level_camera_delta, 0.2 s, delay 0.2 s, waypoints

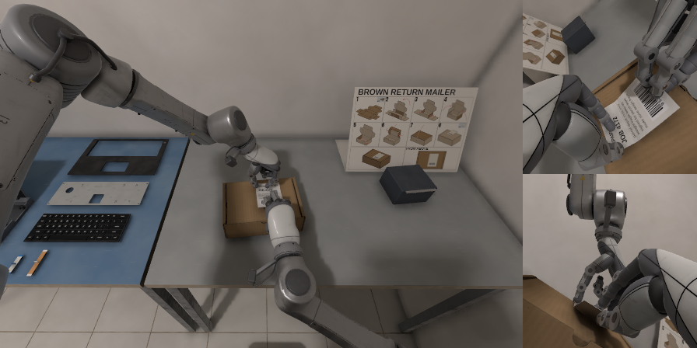R 25 543 387, -9 57 81, -7 -82 57, 5, tips 16 38 135, 25 59 135, 7 59 135, -11 47 60. L 3 561 477, -12 99 -2, -99 -13 -10, 8, tips 16 -32 134, 17 -67 134, 7 -47 80, -11 -43 71. Base. Head 0 47. Camera 658, 0 73 68, 100 0 0

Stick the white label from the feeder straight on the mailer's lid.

R503495479499501501524t498488498i501511500m500511500r500497509 L498507500500500501507t500501501i498490502m500500500r500500500 B500500500 E498500
